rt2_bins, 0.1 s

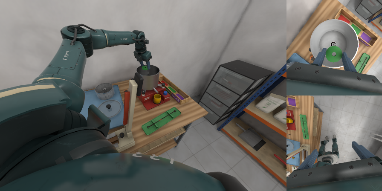R 370 -193 1387, 0 0 -100, 0 -100 0, 110. L 609 454 1104, 34 0 -94, -2 -100 -1, 51. Base. Head 39 43. Camera 94 53 1421, 57 47 -68, 63 -77 0

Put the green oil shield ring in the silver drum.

0 128 128 128 128 128 128 0 128 128 126 127 129 129 160 128 128 128 128 128
